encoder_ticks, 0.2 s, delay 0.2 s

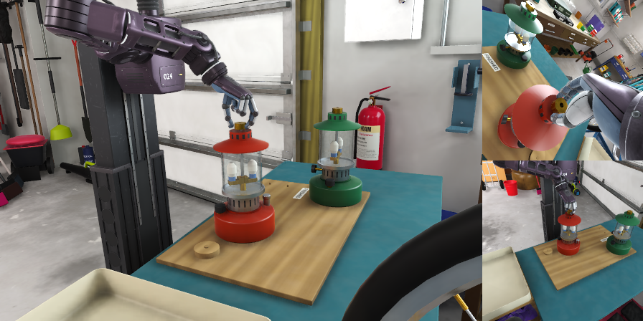R joints 113 63 -123 132 56 -54 65, 441 -176 1113, -2 0 -100, 96 27 -2, 28, tips 12 19 104, 20 59 106, 5 59 105, -9 36 47, -18 35 42. Torso joints 806. Base. Camera 870 -968 1281, -46 84 -28, 88 46 -4
3329,2770,650,3544,2682,1435,2784,28,12,19,104,20,59,106,5,59,105,-9,36,47,-18,35,42,806,0,0,2048

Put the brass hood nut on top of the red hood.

3338,2791,633,3388,3184,1614,1917,28,12,18,104,20,59,105,5,58,105,-9,36,46,-18,34,43,806,0,0,2048
